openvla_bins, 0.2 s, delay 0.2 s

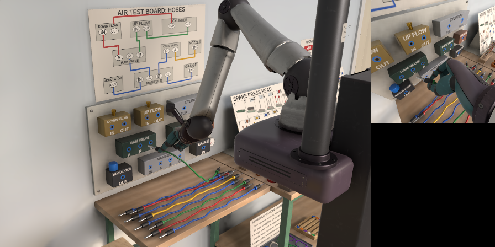R -80 87 1314, -67 61 42, 26 -33 91, 2, tips 15 35 124, 17 59 125, 7 45 62, -10 43 56, -22 42 51. Base. Camera 1604, 0 -94 -35

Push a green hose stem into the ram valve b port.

129 128 133 123 156 129 0 128 128 128 128 129 128 128 128 128 128 128 128 128 128 128 128 128 128
